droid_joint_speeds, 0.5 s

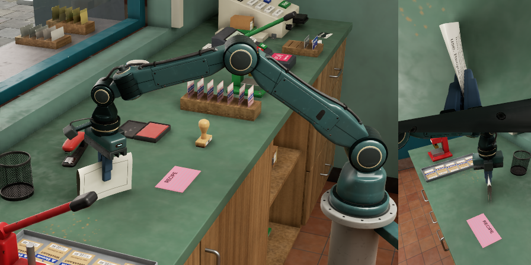R joints 24 49 64 8 64 -49, 545 -270 970, 3 -8 -100, 30 -95 8, 2. Camera 899 1113 1718, -36 -84 -41, -92 39 1

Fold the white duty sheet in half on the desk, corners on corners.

[-0.04, -0.03, 0.03, 0.20, -0.11, -0.13, 0.95]
